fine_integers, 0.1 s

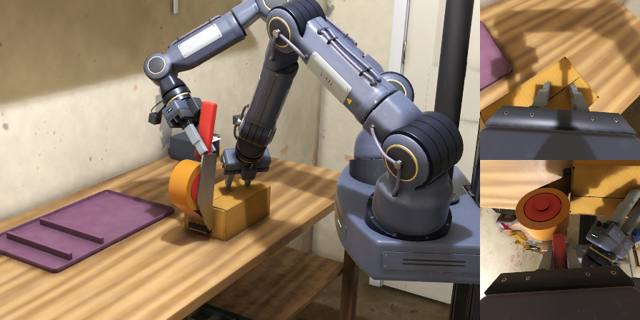R 472 -128 221, -52 47 -71, -49 -85 -21, 22. L 402 -264 96, 21 -59 -78, -94 -34 0, 39. Base. Camera 339 1385 691, 3 -95 -31, -100 -4 2
47156,-12796,22135,-25378,5616,9346,2193,40215,-26384,9613,21675,-15273,7532,3946,0,0,0

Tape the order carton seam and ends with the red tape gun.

47098,-13073,23208,-25567,5848,9563,22,40262,-26188,9164,21808,-15288,7434,4000,1,-8,-3
